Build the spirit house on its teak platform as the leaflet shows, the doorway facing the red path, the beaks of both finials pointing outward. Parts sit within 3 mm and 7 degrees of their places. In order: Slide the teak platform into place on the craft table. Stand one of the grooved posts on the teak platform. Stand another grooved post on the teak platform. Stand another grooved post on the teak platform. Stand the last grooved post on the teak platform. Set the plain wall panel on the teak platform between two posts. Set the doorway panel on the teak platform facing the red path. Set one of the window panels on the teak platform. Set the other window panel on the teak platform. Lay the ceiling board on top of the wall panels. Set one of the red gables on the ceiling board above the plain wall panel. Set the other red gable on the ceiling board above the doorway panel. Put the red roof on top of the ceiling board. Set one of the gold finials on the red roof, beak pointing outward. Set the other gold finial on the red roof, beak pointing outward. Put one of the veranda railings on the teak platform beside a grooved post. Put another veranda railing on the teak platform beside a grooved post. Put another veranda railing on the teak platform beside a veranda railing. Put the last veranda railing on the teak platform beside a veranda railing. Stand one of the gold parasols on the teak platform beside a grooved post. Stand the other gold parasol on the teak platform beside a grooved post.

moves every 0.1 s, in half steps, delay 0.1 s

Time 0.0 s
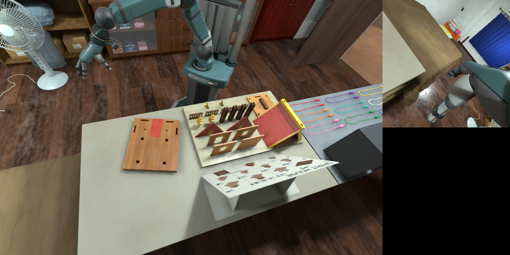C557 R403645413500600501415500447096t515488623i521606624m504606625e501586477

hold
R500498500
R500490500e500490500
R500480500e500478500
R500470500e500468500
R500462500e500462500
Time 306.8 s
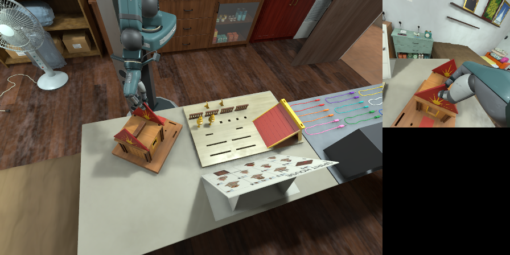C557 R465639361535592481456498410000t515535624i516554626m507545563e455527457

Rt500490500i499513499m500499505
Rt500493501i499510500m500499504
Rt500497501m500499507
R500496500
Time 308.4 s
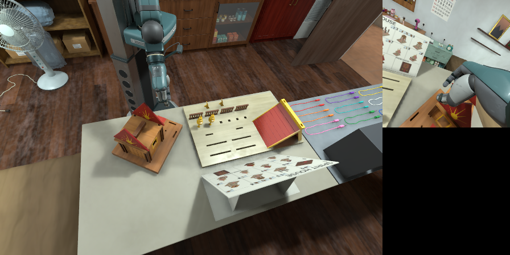C557 R495632364521597486504484401012t515528625i516566625m506544574e463525461

R585508509491466513500
R586508512490466515500
R586508512488466514500
R585510509488468514500
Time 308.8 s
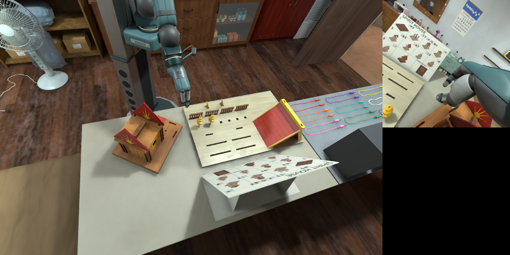C557 R511634365514598483528480406012t515528625i516566625m506544574e469527459

R587510510488468514500
R588510513488468514500
R588510513488468514500
R588510513486468514500
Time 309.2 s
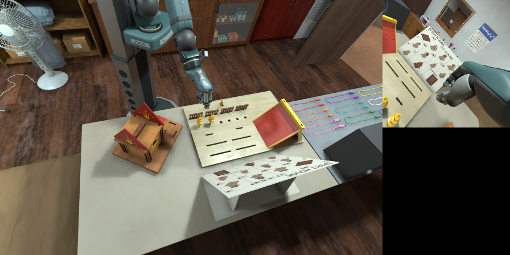C557 R531636367507597476555476420012t515528625i516566625m506544574e476530456

R590510512486468514500
R590510512486468514500
R589510514484468513500
R591510515482468512500
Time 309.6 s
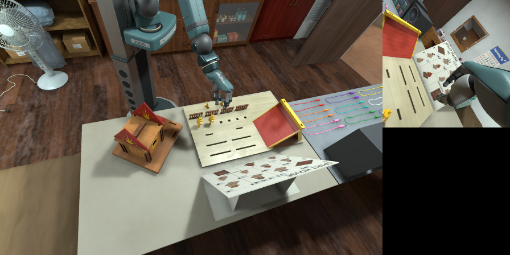C557 R550639369503594466575475439012t515528625i516566625m506544574e484534453

R592512513482470512500
R594512514482470512500
R594512514482470512500
R594512514481470514500
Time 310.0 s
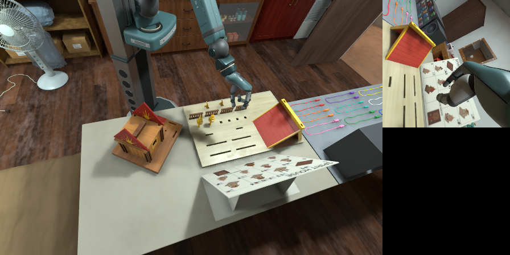C557 R568641371503590456588477459012t515528625i516566625m506544574e494541451

R595512515479470513500
R595512515478470512500
R598512515478470512500
R598512515478472512500
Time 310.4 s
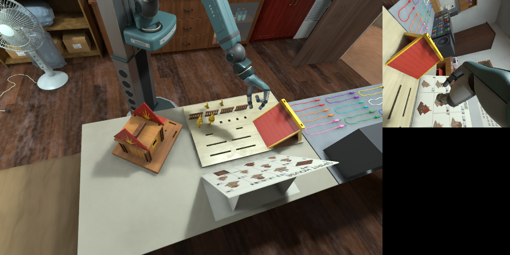C557 R591643373507581441598483487012t515528625i516566625m506544574e504549450

R600514516477472509500
R600514516476472511500
R601514514476472511500
R601514514474474509500
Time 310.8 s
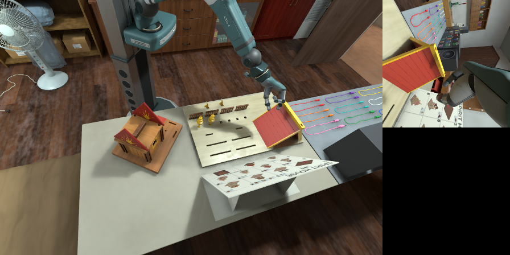C557 R611646375512572431599490507012t515528625i516566625m506544574e515562450

R598514515476474508500
R591512515476476508500
R572510512481482507500
R548508508488488504500
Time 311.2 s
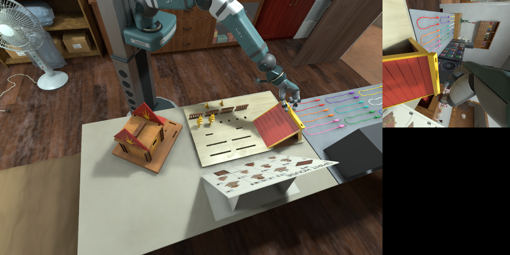C557 R631648377521560423597500526012t515528625i516566625m506544574e524577450

R526502505
R511500502498498499500
hold
hold
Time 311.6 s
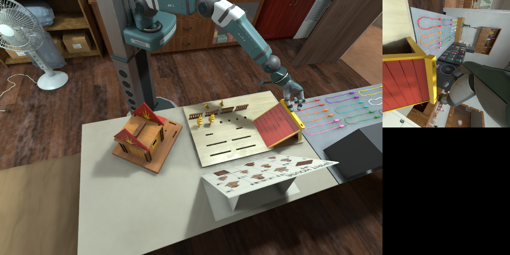C557 R633649377522558422596500527012t515528625i516566625m506544574e525581451

hold
R501516503t500494500i500505500
R504532505
R503536502501500498500
R502530501
